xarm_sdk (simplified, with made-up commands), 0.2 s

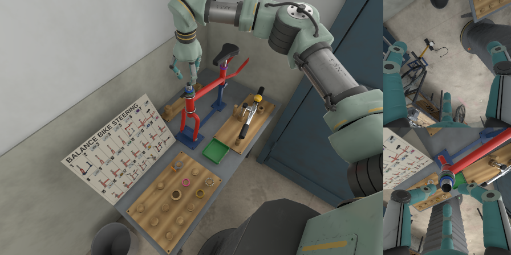R 588 -404 406, 0 1 -100, -90 -43 0, 45, tips 0 -31 147, 26 15 146, -26 15 147. L 409 349 594, 0 0 -100, 0 -100 0, 142, tips 0 82 147, 71 -41 147, -71 -41 147. Base. Camera 246 47 897, 34 -45 -82, -82 -57 -3
right.set_servo_cartesian([588.1, -404.3, 406.2, -179.9, 0.4, -64.3])
right.set_gripper_position(268)
right.move_thumb(0.0, -30.5, 146.6)
right.move_index(26.4, 15.1, 146.2)
right.move_middle(-26.1, 15.3, 146.8)
left.set_servo_cartesian([408.8, 349.0, 593.6, -180.0, 0.1, 0.0])
left.set_gripper_position(850)
left.move_thumb(0.0, 82.0, 146.6)
left.move_index(71.1, -41.0, 146.5)
left.move_middle(-71.1, -41.0, 146.5)
base.move(0.0, 0.0, 0.0)

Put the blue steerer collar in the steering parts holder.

right.set_servo_cartesian([588.8, -405.0, 394.9, -179.9, 0.1, -64.3])
right.set_gripper_position(266)
right.move_thumb(0.0, -29.8, 146.9)
right.move_index(26.5, 15.2, 146.2)
right.move_middle(-26.0, 15.3, 146.8)
left.set_servo_cartesian([408.5, 349.1, 593.7, -179.9, 0.1, 0.0])
base.move(-0.1, -0.1, 0.0)
